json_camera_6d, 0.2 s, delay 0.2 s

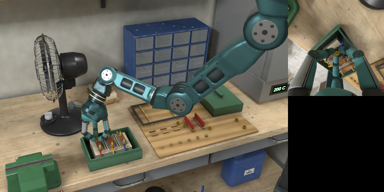R -178 151 1188, -3 85 53, 75 -33 57, 13, tips 0 -12 152, 14 8 154, -14 8 154. Base. Camera 833, 2 -85 -53
{"arm": {"position": [-0.178, 0.151, 1.188], "rotation": [-0.658, -0.412, 0.630, 0.752, -0.329, 0.571], "gripper": 0.013, "thumb": [0.000, -0.012, 0.152], "index": [0.014, 0.008, 0.154], "middle": [-0.014, 0.008, 0.154]}, "base": [0.000, 0.000, 0.000]}

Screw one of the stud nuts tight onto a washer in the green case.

{"arm": {"position": [-0.177, 0.151, 1.189], "rotation": [-0.662, -0.409, 0.628, 0.749, -0.334, 0.572], "gripper": 0.032, "thumb": [0.000, -0.026, 0.152], "index": [0.020, 0.012, 0.153], "middle": [-0.021, 0.012, 0.152]}, "base": [0.000, 0.000, 0.000]}
